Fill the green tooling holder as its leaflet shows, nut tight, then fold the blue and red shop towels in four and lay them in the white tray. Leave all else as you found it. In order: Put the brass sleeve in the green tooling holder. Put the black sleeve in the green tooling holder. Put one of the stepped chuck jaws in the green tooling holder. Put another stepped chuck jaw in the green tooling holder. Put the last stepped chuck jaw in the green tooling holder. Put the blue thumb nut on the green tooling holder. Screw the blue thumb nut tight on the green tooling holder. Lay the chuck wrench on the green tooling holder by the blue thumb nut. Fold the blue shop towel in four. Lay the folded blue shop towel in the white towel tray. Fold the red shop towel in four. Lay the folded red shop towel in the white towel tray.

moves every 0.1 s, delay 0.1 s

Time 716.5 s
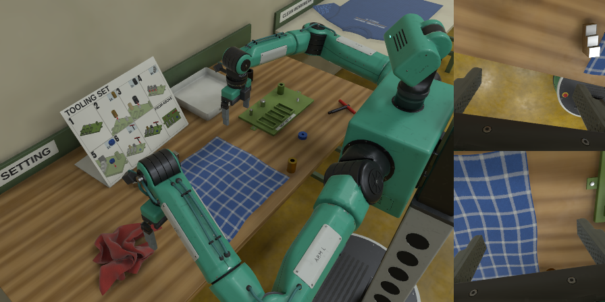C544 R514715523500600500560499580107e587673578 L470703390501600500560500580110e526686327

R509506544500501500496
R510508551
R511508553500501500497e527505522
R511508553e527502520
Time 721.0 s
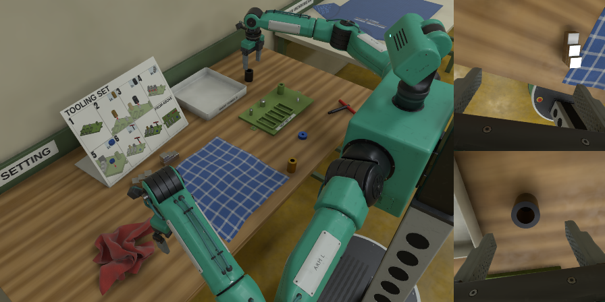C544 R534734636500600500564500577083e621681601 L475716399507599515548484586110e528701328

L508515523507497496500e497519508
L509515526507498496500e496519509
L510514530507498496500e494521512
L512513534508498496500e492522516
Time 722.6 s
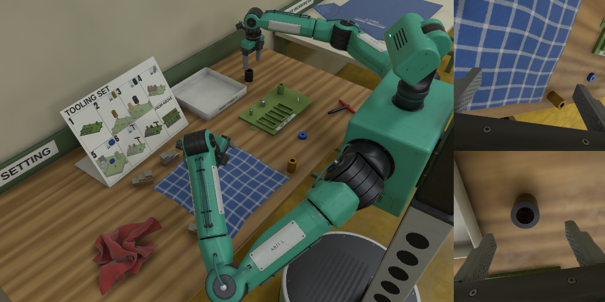C544 R534734636500600500564500577083e621681601 L506724472533582546545443569110e506727367

L542484540502508499500e479490541
L543484536501508500500e479484541
L544486532500508501500e480481540
L544488527499508501500e483479542
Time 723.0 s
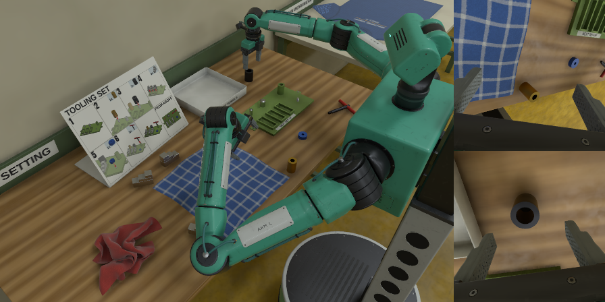C544 R534734636500600500564500577083e621681601 L524718489539582542552443563110e496722385

L543490522498508502500e484475538
L542493518497507503500e486472537
L540495513496506504500e488470536
L538497509496506505500e490467534
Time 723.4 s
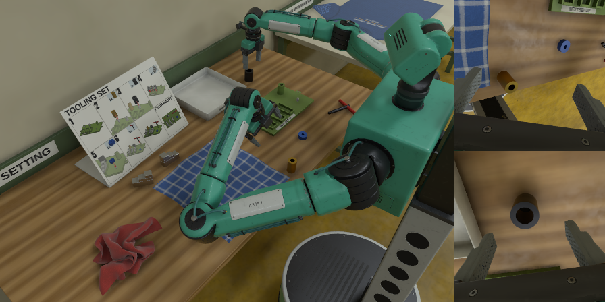C544 R534734636500600500564500577083e621681601 L543715499540585534561448559110e489711402

L534500505495505506500e492466531
L530503502495505506500e495465529
L526505499495504506500e497465525
L522506497494503507500e498466524
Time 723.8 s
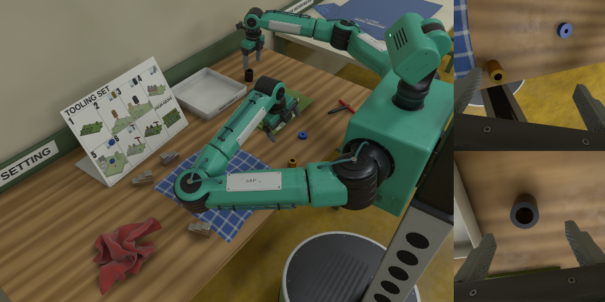C544 R534734636500600500564500577083e621681601 L557716501534591524570459558110e485696416

L518507495494502507500e501465523
L515508493494502507500e501466519
L511509492495501508500e503465516
L508509492495500508500e504468515
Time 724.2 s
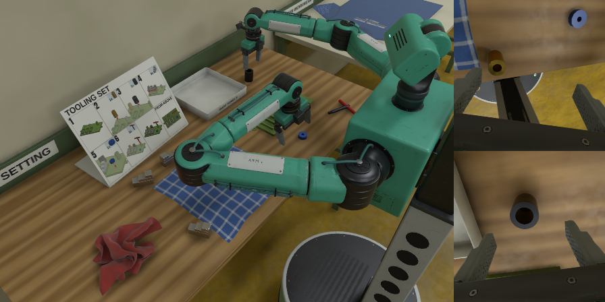C544 R534734636500600500564500577083e621681601 L565720498522597513576474559110e485676428

L505509491495500507500e505471512
L502508491495499507500e505473510
L501507491496499507500e506475510
L500507492497499506500e506478508
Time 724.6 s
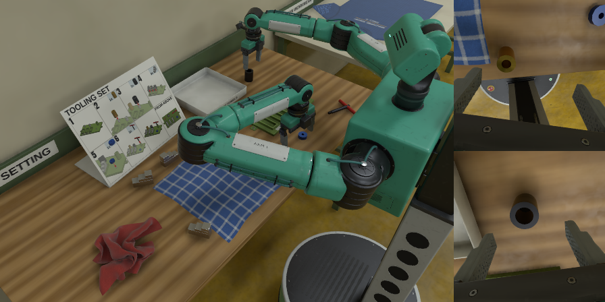C544 R534734636500600500564500577083e621681601 L566724495511599506578488561110e488663434

L498506492497499505500e506480505
L498505493497499505500e505483505
L498503494497499504500e505486505
L498502494498499504500e504488503
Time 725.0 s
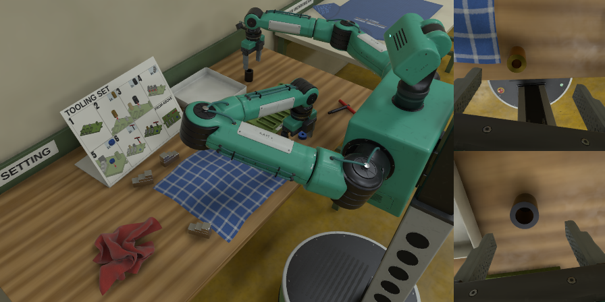C544 R534734636500600500564500577083e621681601 L565727492504600502578495563110e490656436

L498502495499499503500e503491502
L499502496499499502500e501495501
L499501497e501498500
hold
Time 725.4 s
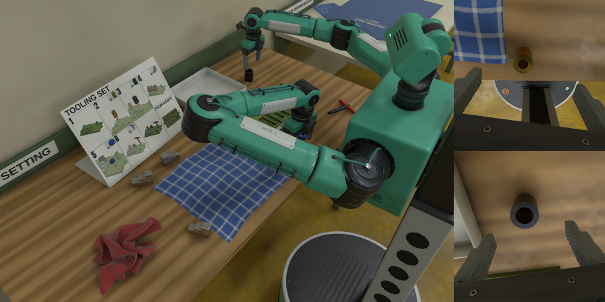C544 R534734636500600500564500577083e621681601 L564728491500600500577500564110e492652437

hold
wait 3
L501499498
hold
L500499498
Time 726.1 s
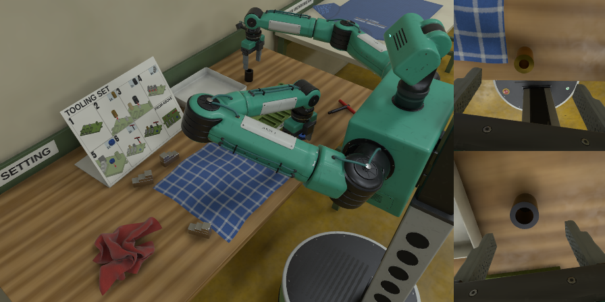C544 R534734636500600500564500577083e621681601 L564728491500600500577500564110e492651437

hold
hold
R498504500 L500505498500500500492
R495511501 L499513498500500500471
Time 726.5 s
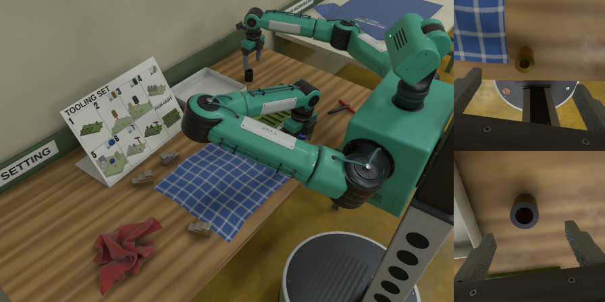C544 R534734636500600500564500577083e621681601 L564728491500600500577500564110e492651437

R493520501 L497522498
R494525501 L497529497500500500487
R496525500 L498531497
R499520499 L498529497
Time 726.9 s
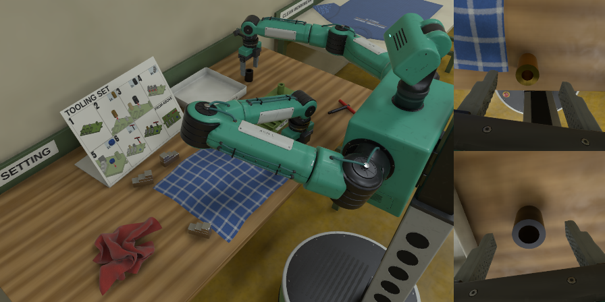C544 R531745637500600500564500577083e616687599 L563741490500600500577500564074e490660439

R501513499 L499525498
R501507499 L500520498e501511505
L500513499e500506503
L500507499
